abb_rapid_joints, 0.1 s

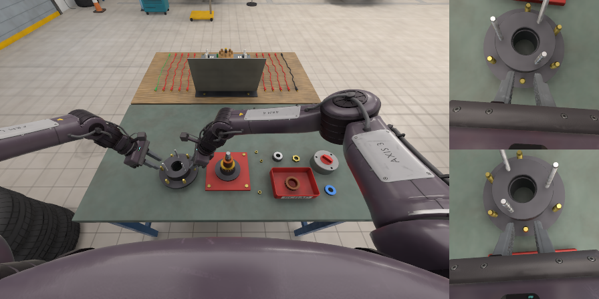R joints 85 9 -111 82 -39 6 -106, 469 135 91, 0 49 -87, 100 0 0, 30. L joints 96 65 -125 93 -45 27 -148, 468 285 94, 0 -50 -87, -100 -1 0, 30. Torso joints 785. Base. Head 0 55. Camera 129 3 684, 57 0 -82, 0 -100 0
T_ROB_R: MoveAbsJ [84.7,8.8,-111.1,81.8,-39.0,6.1,-105.7], vmax, fine, tool0;
T_ROB_R: g_MoveTo 29.8;
T_ROB_L: MoveAbsJ [96.1,64.7,-124.7,92.7,-45.4,27.2,-148.0], vmax, fine, tool0;
T_ROB_L: g_MoveTo 29.6;
Set_torso [784.6];
Set_base [0.0,0.0,0.0];
Set_head [-0.1,55.1];

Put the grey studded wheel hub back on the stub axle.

T_ROB_R: MoveAbsJ [83.1,8.0,-111.9,79.6,-37.6,6.7,-107.4], vmax, fine, tool0;
T_ROB_L: MoveAbsJ [93.7,63.3,-124.8,90.8,-43.3,27.3,-148.3], vmax, fine, tool0;
Set_head [0.1,55.1];
